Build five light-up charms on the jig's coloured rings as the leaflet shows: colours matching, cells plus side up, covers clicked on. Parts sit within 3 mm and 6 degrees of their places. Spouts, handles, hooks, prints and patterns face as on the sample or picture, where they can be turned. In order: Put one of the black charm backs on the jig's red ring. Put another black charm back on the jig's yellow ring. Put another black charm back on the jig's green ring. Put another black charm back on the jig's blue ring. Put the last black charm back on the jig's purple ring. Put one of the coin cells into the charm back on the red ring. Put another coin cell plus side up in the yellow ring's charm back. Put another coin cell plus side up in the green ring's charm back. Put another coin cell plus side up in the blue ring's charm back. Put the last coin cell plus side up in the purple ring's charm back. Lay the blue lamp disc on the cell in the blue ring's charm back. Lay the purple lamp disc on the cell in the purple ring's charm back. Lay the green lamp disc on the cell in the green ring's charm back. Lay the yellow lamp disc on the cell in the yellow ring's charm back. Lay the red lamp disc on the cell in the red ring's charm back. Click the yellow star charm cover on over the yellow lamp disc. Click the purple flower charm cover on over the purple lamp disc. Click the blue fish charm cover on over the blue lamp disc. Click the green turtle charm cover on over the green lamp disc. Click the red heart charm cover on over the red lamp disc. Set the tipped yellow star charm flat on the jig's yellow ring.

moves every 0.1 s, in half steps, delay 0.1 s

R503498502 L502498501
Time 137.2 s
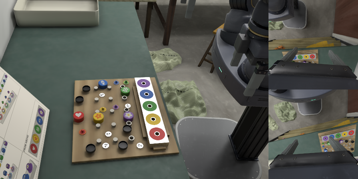C542 R552596463500600500500500400110e592530530 L577602376500600500500500400110e649525401

B505501500
B518504499
L499500502 B533508498
B543510497
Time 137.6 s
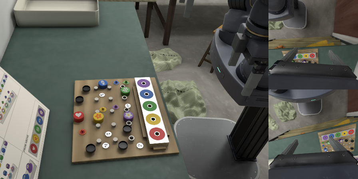C542 R549595462499600500500500400110e589530530 L573601375500600500499500400110e646525400

R491504499 B542510497
B533508497
B517504499
hold
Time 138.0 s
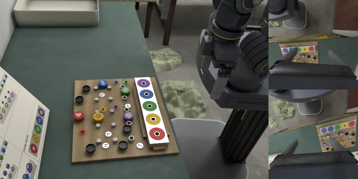C542 R530596459500600500499500400110e573530526 L554602371501600500499500400110e628525396

hold
hold
hold
hold
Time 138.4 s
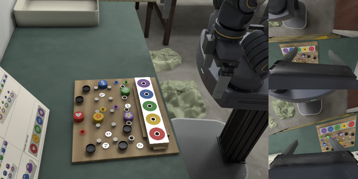C542 R532596459500600500499500400110e572530526 L556602372500600500499500400110e628525396

hold
hold
R515498522 L487514499
R526500547 L467534497
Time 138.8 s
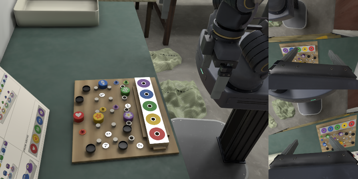C542 R532596460500600500499500400110e572530526 L555602372500600500499500400110e628525396

R537498572 L450552494
R546498587 L440566493499498502460
R551498592 L435570492499498502460
R552498593 L432572490499498502460
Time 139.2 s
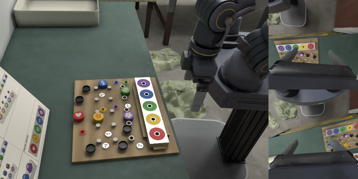C542 R539596475500600500499500400110e583527536 L543614370500600500499500400110e615525391

R544498579 L432572490
R531498558 L434570490499498502500
R517500531 L433570489499498502460
R507500511 L430572489499498502460
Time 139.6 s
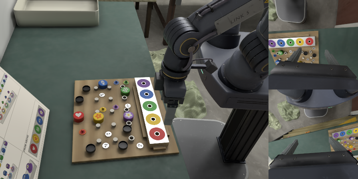C542 R547596490500600500499500400110e600525545 L529630368500600500501500400075e595528385

L432570490499500502468
L434570490500500500500
L433570489500498500500
L434568490
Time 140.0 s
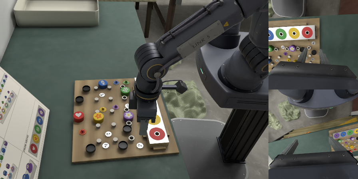C542 R547596490500600500499500400110e602525546 L514645365501600500501500400038e576537380

L444558493
L459542495
R503498502 L479520500
L495504501
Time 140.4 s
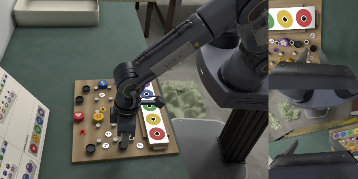C542 R547596490500600500499500400110e602525546 L503657364501600500502500400038e562547378

hold
hold
L502498501
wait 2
R502498504 L503496502
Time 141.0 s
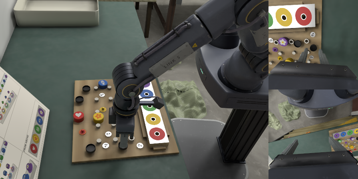C542 R548596490500600500499500400110e602525546 L503657364500600500502500400038e561548378

hold
hold
hold
L500522500
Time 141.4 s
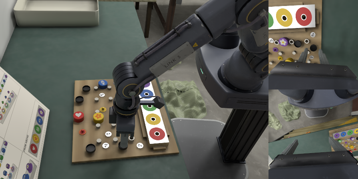C542 R548596490500600500499500400110e602525546 L503657364500600500502500400038e562548378

L500544500
L500542500
L500520500499498502500
L503506499
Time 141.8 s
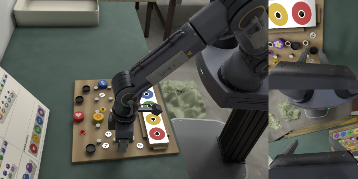C542 R547596490500600500499500400110e602525546 L502664364500600500502500400038e558551377

hold
hold
L502498501500500500488
hold
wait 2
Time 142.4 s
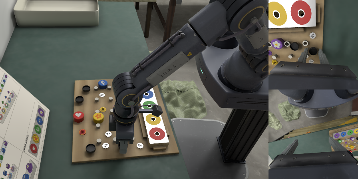C542 R548596490500600500499500400110e602525546 L502664364500600500503500400038e558552377

hold
hold
L502496501
L502480501
L505464503
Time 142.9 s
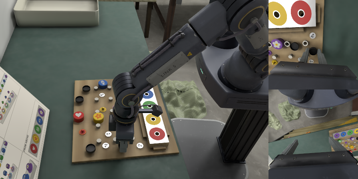C542 R548596490500600500499500400110e602525546 L502664364500600500503500400029e558552377

L520458509500496500500
L538464518500490500500
L559478525500486500500
L575490530500482500500
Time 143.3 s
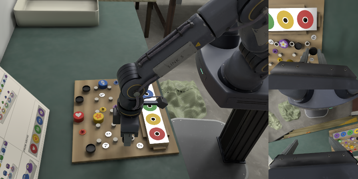C542 R548596490500600500499500400110e602525546 L506657365500600500506500400029e564546379

L583496532500480500500
L580498533500480500500
L569496529501484498500
L551492520501488498500
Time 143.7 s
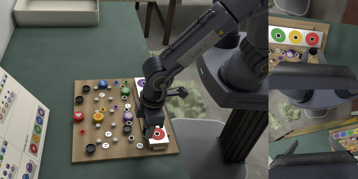C542 R548596490500600500499500400110e602525546 L523656372499600499520500402029e573538382

L529494510
hold
hold
hold
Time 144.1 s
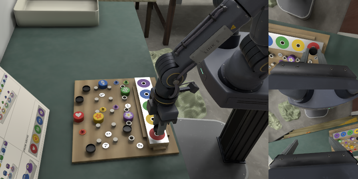C542 R548596490500600500499500400110e602525546 L529655374500600500525500403029e577535383

L502510501
L502520501
L502526501
L502524501
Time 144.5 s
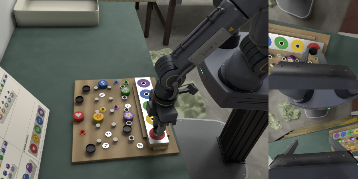C542 R548596490500600500499500400110e602525546 L529657374500600500525500403029e575536383

hold
L502504501
hold
hold
L502500501499500502510
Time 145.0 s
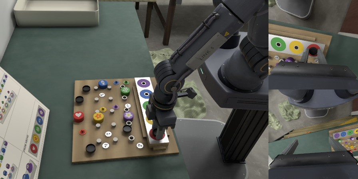C542 R548596490500600500499500400110e602525546 L529661374500600500525500403029e573538382

L502500501499500502508
hold
hold
hold
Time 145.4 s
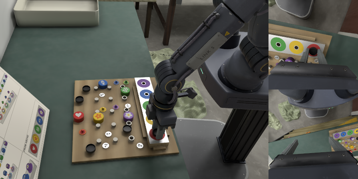C542 R548596490500600500499500400110e602525546 L529661374500600500525500403035e573537382

hold
L503486499
L503468499
L491466499500498500500
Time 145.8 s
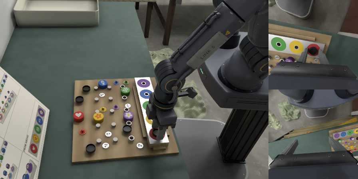C542 R548596490500600500499500400110e602525546 L529659374500600500525500403037e574537382

L469482494500492500500
L444498486500486500500
L423504478500482500500
L413504475500480500500
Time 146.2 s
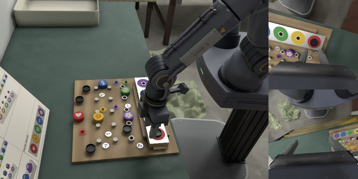C542 R548596490500600500499500400110e602525546 L521656372500600500532500405037e572538383

L408504474502478501500
L405504472502476501500
L408506472499478502500
L407506473499478502500
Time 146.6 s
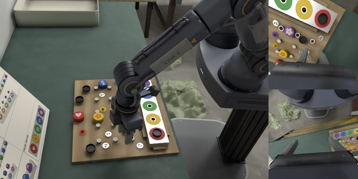C542 R548596490500600500499500400110e602525546 L501658366500600501547500412037e560547382

L408502474499478502500
L416502477499480502500
L432502481499482502500
L459500488499488502500
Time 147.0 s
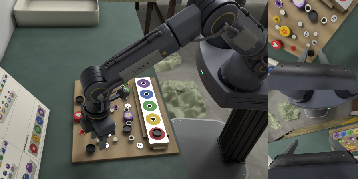C542 R548596490500600500499500400110e602525546 L482659361500600500560500420037e548559383

L482498494
hold
hold
hold
L503514499
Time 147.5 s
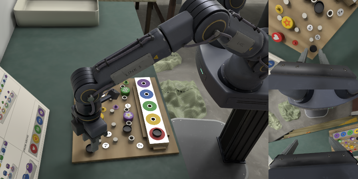C542 R548596490500600500499500400110e602525546 L478659360500600500563500422037e544564383

L502528501
L502528501
L502514501
L502506501
